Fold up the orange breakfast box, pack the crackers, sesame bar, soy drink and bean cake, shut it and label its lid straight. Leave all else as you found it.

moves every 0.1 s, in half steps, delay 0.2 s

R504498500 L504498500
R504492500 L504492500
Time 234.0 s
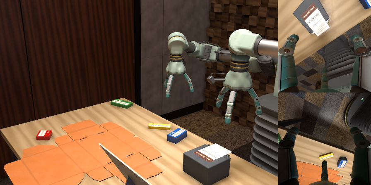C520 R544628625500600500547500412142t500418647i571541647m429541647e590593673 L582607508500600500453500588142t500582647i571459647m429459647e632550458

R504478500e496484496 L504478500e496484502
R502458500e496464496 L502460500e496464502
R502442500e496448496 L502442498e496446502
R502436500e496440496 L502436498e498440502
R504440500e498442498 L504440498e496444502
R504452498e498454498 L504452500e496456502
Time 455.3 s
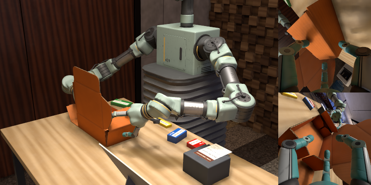C520 R447635598561516422434456439059t500459646i536521646m479521645e448627704 L481634548434552554532585458088t500551646i547473646m456475646e590607520

L474500533483500486500t500497500i496502500m504502500
L479504529471500479500t500493500i492505500m508505500
L484508523463500473500
L487512520460498470500t500493499i493505499m507504499
L486514517458498469500
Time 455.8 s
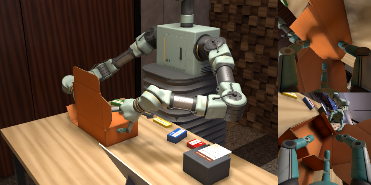C520 R447635598561516422434456439059t500459646i536521646m479521645e448627704 L475634555438560550537579451082t500549646i544474646m460477646e581605519

L486516517458498469500i497502500
L489514514464500474500t500495500
L491514511472500478500e439462505
L493512509480500484500
L494512508483500486500t500498500i501500500m499499500
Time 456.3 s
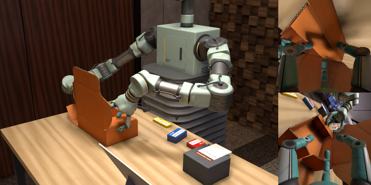C520 R447635598561516422434456439059t500459646i536521646m479521645e448627704 L473637557452582530551555433069t500545646i537478646m466480646e568595518

L495512506486500489500t500500501i503499501m497498501
L495510506486500489500i504498501m496498501
L496510505486500489500t500501501i505498501m496498501
L498508503487500490500t500498500i502500500m499500500
L500510503489500491500t500495499i497502499m504502499
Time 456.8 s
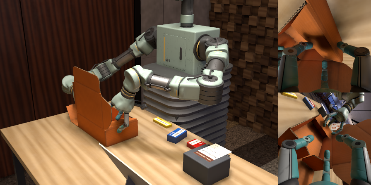C520 R447635598561516422434456439059t500459646i536521646m479521645e448627704 L473640558460590519556540427072t500546646i538477647m464479646e561590519

L500510503493502492500t500494499i496503499m505503499
L500508500t500490499i492506499m509505499
L500508500497502495500t500490499i491507499m508505499
L500508500498500496500t500488498i490507498m509505498
L500508500498500496500t500487498i490507498m509505498
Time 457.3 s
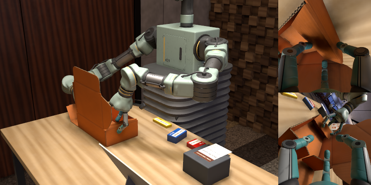C520 R447635599561516422434456439059t500459646i536521646m479521645e448627704 L473641558466593513557532425068t500544646i537477646m467481646e557588521

L499508502t500486498i491507498m508505498
Lt500490498i495505499m504502499
Lt500494500i501502501m498499501
Lt500497500i505499501m494497502
Lt500498500i506498501m493496502
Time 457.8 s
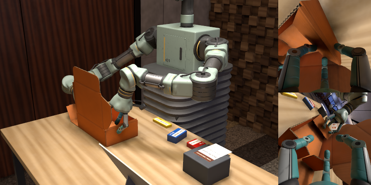C520 R447635598561516422434456439059t500459646i536521646m479521645e448627704 L473642556468594511558529424045t500537646i526483644m479488643e556588521

Lt500498500i507498501m494496501
Lt500498500i506498501m495497501
L499504504503502500500t500496500i502501501m500499500
L499506504501502498500t500491498i495504499m506503498
L499508502t500487497i489508497m512507496
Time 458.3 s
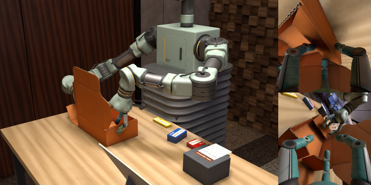C520 R447635598561516422434456439059t500459646i536521646m479521645e448627704 L473642557468594511558529424056t500539646i531481645m471484645e555588521

L499508502500502497500t500487497
L499508502501502496500
L498510503
L498510503501502496500i499503500m500500501
L498510503t500494499i501501500m497499501
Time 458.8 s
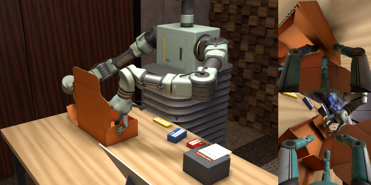C520 R447635598561516422434456439059t500459646i536521646m479521645e448627704 L473643556470595511558528424040t500535645i523485643m481489642e555587521

L498512503501502496500t500493499i499502500m499500501
L498512503i499503500m501500500
L499512502501500496500t500488498i494506498m506503498
L499512502501500496500
L499512502499502494500
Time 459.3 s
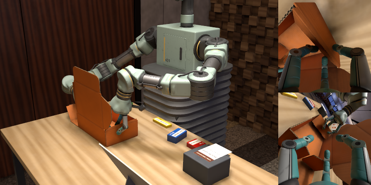C520 R447635598561516422434456439059t500459646i536521646m479521645e448627704 L474645555473596511559525423037t500532645i522485643m481489643e554587521

L498512503i498503499
L496512505500502497500i499501500m502502500
L498512503501502496500m501502500
L498512503
L499512502501500496500
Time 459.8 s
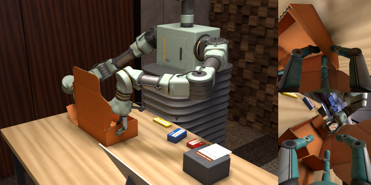C520 R447635598561516422434456439059t500459646i536521646m479521645e448627704 L474646554476597510559523423027t500527644i517489642m486491641e553587522

L499512502501500496500i499501500
L499512502499500494500m499503500
L499512502t500491498i496503499m503505499
L500512500499502494500
L500514500m503506499
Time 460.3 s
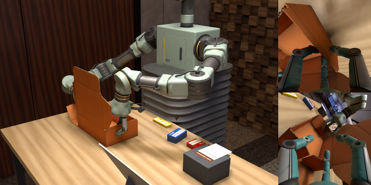C520 R447635598561516422434456439059t500459646i536521646m479521645e448627704 L474647554479597509560520422025t500525644i516489642m487491641e551587522

L500514500501502496500
L501516498499500494500t500493499
L501518498501500493500i497503499
L501518498
L502520497499500494500
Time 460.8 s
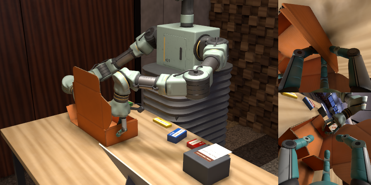C520 R447635599561516422434456439059t500459646i536521646m479521645e448627704 L474648553482598508560518422021t500523644i515490642m488490642e550587523

L504520495499500494500m501508498
L504520495499500494500
L505518494502502494500
L506516492507502501500t500492498i497504498m502510498
L507516491513500506500
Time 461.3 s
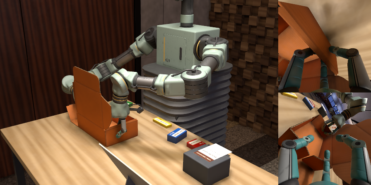C520 R447635599561516422434456439059t500459646i536521646m479521645e448627704 L474649553485599508560515422019t500521644i513490642m489490641e549587524

L509514489515500510500
L509514489515500510500
hold
Li497505499m503511498
hold
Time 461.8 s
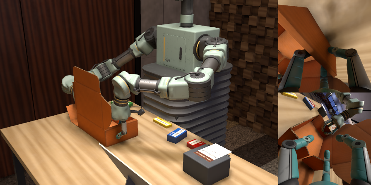C520 R447635599561516422434456439059t500459646i536521646m479521645e448627704 L475650552482597514559523422016t500518643i512489642m490490642e553589522

hold
hold
hold
L504510498i496504497
R501512498 L502508501
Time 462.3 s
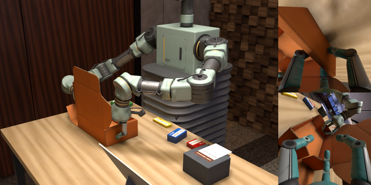C520 R447635599561516422434456439059t500459646i536521646m479521645e448627704 L475650552480597517558526423015t500517643i512489642m490490642e554590522

R502510497 L499506504
R504506495 L496504505
R505498494m484500502
R505490494
R502478497 Li499502500m502511497
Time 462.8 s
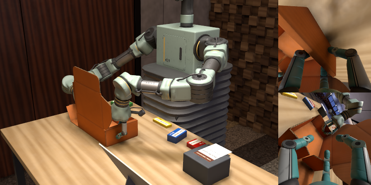C520 R447635598561516422434456439060t500458646i536521646m479521645e448627704 L475650552480597516559525423014t500518644i510490641m490491642e554590522

R503468500t500499500i501501500m485501501
R511456506m487502501 L500506503
R523444510m490502500
R536436519m498500500e498492524
R541436522m502499500
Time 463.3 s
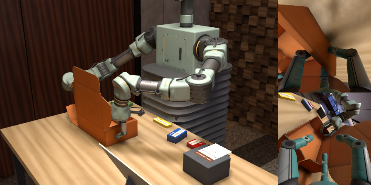C520 R448630598561516422433458439071t500457646i537522646m461522647e447626704 L474650552480597516559525423014t500519644i510491642m491492642e553590522

R533452519
hold
hold
hold
hold
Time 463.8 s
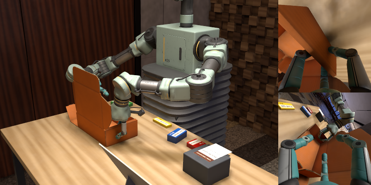C520 R454621601561516422433458439071t500457646i537522646m462522647e447624710 L474650552480597516559525423014t500519644i510491642m490492642e553590522

hold
hold
hold
R503498502
Li501502500m502511496
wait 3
Rt500504502i499499501m502499501
Rt500518504i493497505m505498504
Rt500541502i488495508m514492508
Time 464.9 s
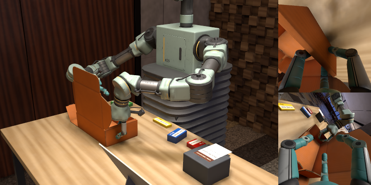C520 R454621601561516422433458439071t500457646i537522646m462522647e447624710 L474650552480597516559525423014t500519644i511491642m491493642e553590522

Rt500558492i480493508m519489507
Rt500559480i481493504m519488504
Rt500539481i487495501
Rt500517488i494498500
Rt500503497i498499499m504498499
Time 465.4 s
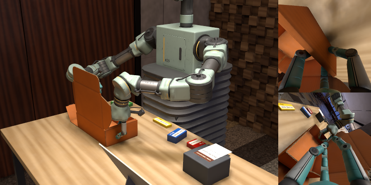C520 R454621601561516422433458439028t500505647i525518656m474515655e447624710 L474650552480597516559525423014t500519644i511491642m491493642e553590522

Rt500495503i491493491m510494491
Rt500484510i494493477m505498476
Rt500475513i500496461m498502460
Rt500479510i509502462m492506465
Lt499494499i501500500m503511496
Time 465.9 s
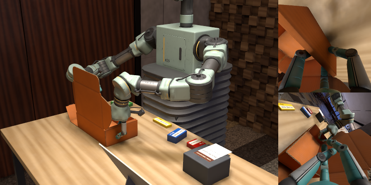C520 R454621601561516422433458439014t500526635i508508647m493503646e447624710 L474650552480597516559525423014t500519644i511491642m491493642e553590522

Rt500489506i500503485m500503486
Rt500492503i502501496m498502494
Rm498501497
Re494490498
Re485472506
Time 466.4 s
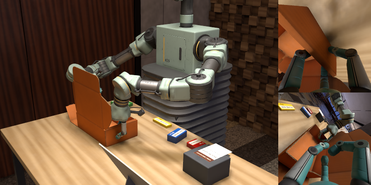C520 R454621601561516422433458439011t500505645i515509609m485509609e447624710 L474650552480597516559525423015t500519644i511491642m491493642e553590522

Re476454511
Re470442512
Re470438512
Re471438508
R500498500e473440504
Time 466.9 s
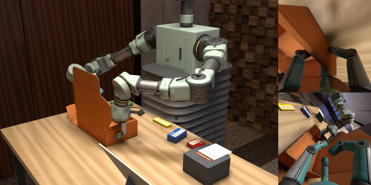C520 R455621601561516423433458439009t500500647i517509608m484510608e445618712 L474650552480597516559525423015t500519645i511491642m491493642e553590522

Re475440503
Re477442500
Re478442498
Re479442494
Re481442492
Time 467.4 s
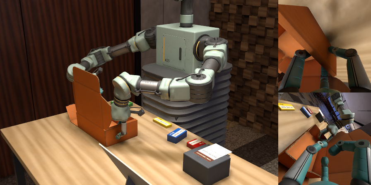C520 R455621601561516423433458439009t500500647i517509608m484510608e440606714 L474650552480597516559525423015t500519645i511491642m491493642e553590522

Re482442488
Lt499493498i502501501
hold
hold
hold
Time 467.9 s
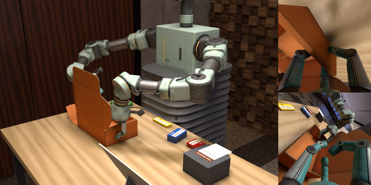C520 R454621601561516422433458439009t500500647i517509608m484510608e436595713 L474650552480597516559525423015t500519645i511491642m491493642e553590522

hold
R507496495487496523500
R512496489473492547500 Lt499493497i500501499
R518496484460488566500
R522498482457488573500
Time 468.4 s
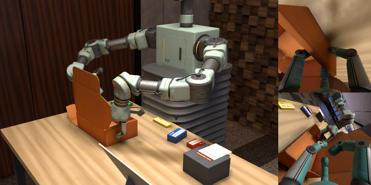C520 R454621601561516422434456439009t500500647i517509608m484510608e436594713 L474650552480597516559525423015t500519645i512491642m491493642e553590522

R523496480456486575500
R523496480456484575500
R523496480456482578500
R524496483456482578500
R524496483456480578500
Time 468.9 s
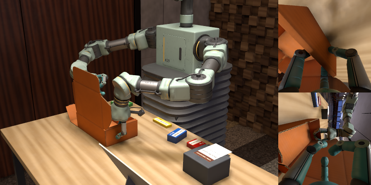C520 R458621598558523422469417453009t500500647i517509608m484510608e436596712 L474650552480597516559525423015t500519644i512491642m491493642e553590522

R525494484457480576500
R525496484457478576500
R525494484460478576500
R527494486460476576500
R527494486460474576500
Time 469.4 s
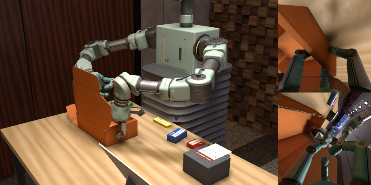C520 R463621594555530422527405483009t500500647i517509608m484510608e435596710 L474650552480597516559525423015t500519644i512491642m491493642e553590522

R528496487460474576500
R527494486462472577500
R527494488462472577500e493482479
R526494487464472574500
R521496493473480553500
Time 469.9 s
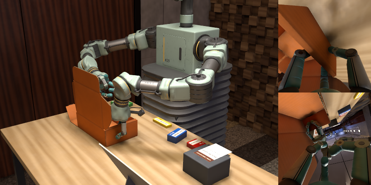C520 R468620591551537422571431514009t500500647i517509608m484510608e435595707 L474650552480597516559525423015t500519644i512491642m491493642e553590522

R512496494485488532500
Lt499494498i499500500
R503498500
hold
hold
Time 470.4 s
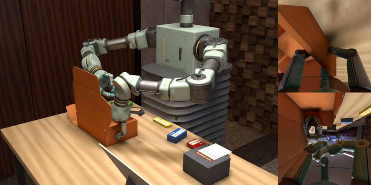C520 R470620590549540422585457531009t500500647i517509608m484510608e434592705 L474650552480597516559525423015t500519644i512491642m491493642e553590522

R510496497490490523500
R518496494479480545500
R524496489470472563500 Li498504499m504509496
R527496488467468571500
R527496488466466575500 Lt499493498i502501501m502511496
R527494488467464576500
